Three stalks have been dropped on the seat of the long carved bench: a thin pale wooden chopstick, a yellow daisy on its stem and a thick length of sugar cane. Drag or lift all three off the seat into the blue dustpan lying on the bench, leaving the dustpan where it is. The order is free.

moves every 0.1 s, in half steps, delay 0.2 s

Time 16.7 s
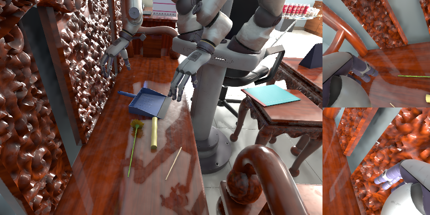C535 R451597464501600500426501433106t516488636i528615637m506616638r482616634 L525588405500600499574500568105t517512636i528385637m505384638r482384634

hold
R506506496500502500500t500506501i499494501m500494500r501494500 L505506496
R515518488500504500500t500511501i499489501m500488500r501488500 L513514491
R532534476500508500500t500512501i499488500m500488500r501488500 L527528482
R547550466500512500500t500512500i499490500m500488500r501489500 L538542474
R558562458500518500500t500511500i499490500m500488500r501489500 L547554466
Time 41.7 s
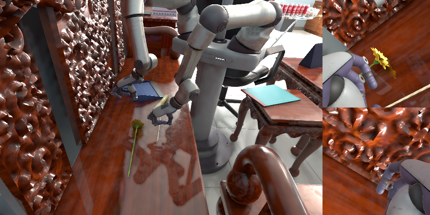C535 R460640463500600500401500513021t517519619i525576614m506536599r489531588 L506654432499600499600501503008t517471613i525428614m505464597r489470587

R588530460500506500500t500501500i500498499 L565466425
R590530461500506500500t500504499i499494497m500499497r500499497 L566468424
R590532461499506497500i500499500m500501500r500501500 L563468425
R587540461499506497500m500500501r500500501 L562470426
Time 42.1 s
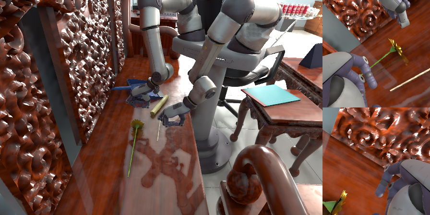C535 R479646454499600500402499518010t517528614i525571614m506536598r489531588 L519645417499600500600501503009t517471613i525427614m506464598r489469588

R579552464t500502499i500499500m500500501r500500501 L561472430
R566566473500504500500t501506498i500494497m500498496r500499496 L551476441
R543574482t500501500i500499500m500500499r500500499 L534482459
R527568487i500503502m500501501r500500501 L522490475
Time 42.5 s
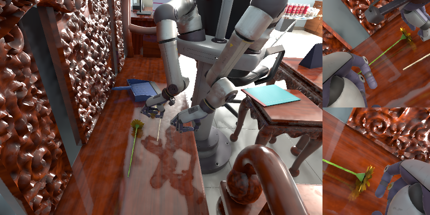C535 R497656446499600501402499521005t517532613i525568613m506536598r489530588 L533638401500600500600500503009t517471613i525427614m505464599r489469588

R513550493 L508496488
R506532496498500499500
Rm500500501
R500502500
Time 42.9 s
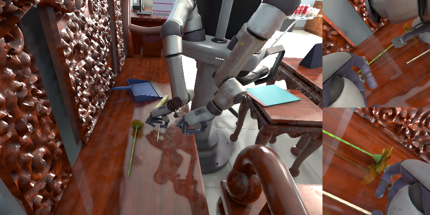C535 R502669444499600501403499523004t517532613i525570614m506537598r489530588 L536637397500600500600500503009t517471613i525427614m506464599r489469588

hold
hold
R501500503
R502502505
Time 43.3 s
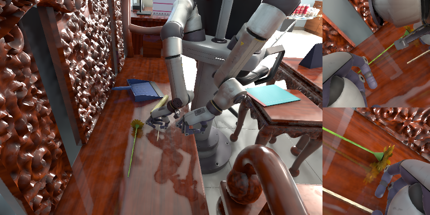C535 R502670444499600500403499523005t517532613i525570614m505537599r489530588 L536636397500600500600500503009t517471613i525427614m506464599r489469588

R505504507500498500500
R504504509
R504506509500496500500
R504508509
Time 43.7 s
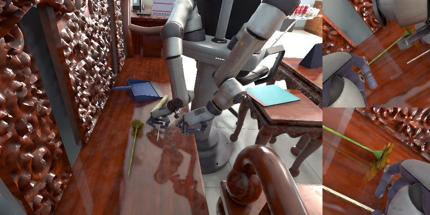C535 R503670445500600500402500522005t517532613i525570614m506537599r489530588 L536637397500600500600500503009t517471613i525427614m505464599r489469588

R504508506500498500500
R502510505500498500500
R501510503500498500500
R501510503500498500500
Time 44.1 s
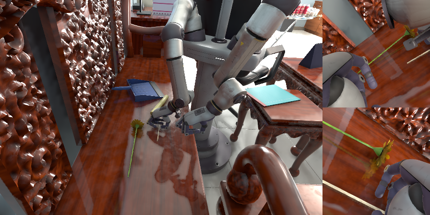C535 R504672447500600500402500520005t517532613i525570614m505537599r489530588 L536637397500600500600500503009t517471613i525427614m505464599r489469588

R500510500
R500498500
hold
R500500500
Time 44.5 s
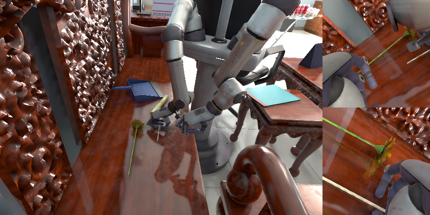C535 R504673447499600500402499519005t517532612i525570613m506537599r489530588 L536636397500600500600500503009t517471613i525427614m506464598r489469588

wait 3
Rt500504500i500496500
Rt500505500i499495500
Ri499495500
Ri499495500
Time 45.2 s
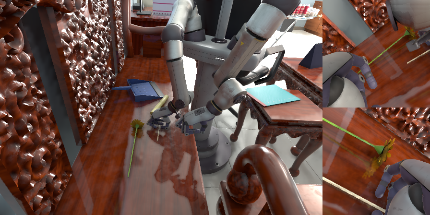C535 R504673447500600500402500519004t517533613i525569614m506537599r489530588 L536637397500600500600500503009t517471613i525427614m505464599r489469588

Rt500501500i499495500
Rt500502500i499495500
Rt500503500i499495500
Rt500504500i499495500
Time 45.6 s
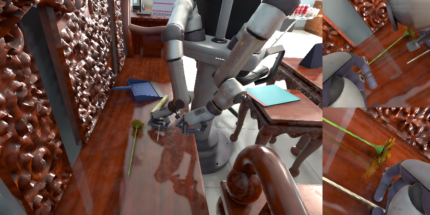C535 R504673447500600500402500519000t517537613i524562614m505537599r489530588 L536637397500600500600500503009t517471613i525427614m506464599r489469588

Rt500504500
Rt500500499i500500499
R500502500t501500498i500499498m500499497r500500498
Rm500498495r500499496
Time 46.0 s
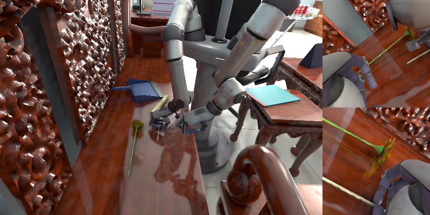C535 R504673447500600500402500519000t517541613i524557615m505537599r489530588 L536637397500600500600500503009t517471613i525427614m506464599r489469588

R500502500t500502499i500498499m500498495r500499495
R500502500i500498500m500498495r500499495
Rt500501500m500499495r500499496
Rm500499496r500500496
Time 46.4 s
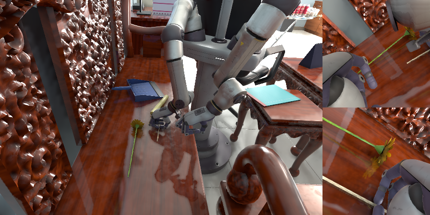C535 R504673447500600500402500519000t517541612i524557613m506535594r489529583 L536637397500600500600500503009t517471613i525427614m505464599r489469588

hold
hold
R502498501
R502490501
R500478500
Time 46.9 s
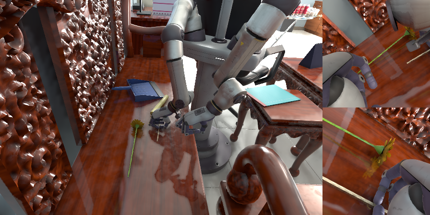C535 R504673447499600500402500519000t517541612i524557614m505533589r489529579 L536637397500600500600500503009t517471613i525427614m506464599r489469588

R498468499t500502499i500498499m500500499
R500468500
R500472500
R500484500
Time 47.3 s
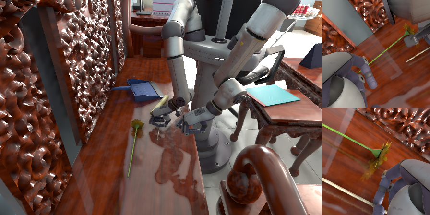C535 R504669447500600500402500519000t517541612i523556614m505533589r489529579 L536637397500600500600500503009t517471613i525427614m505464599r489469588

hold
hold
R500484500
R496466503
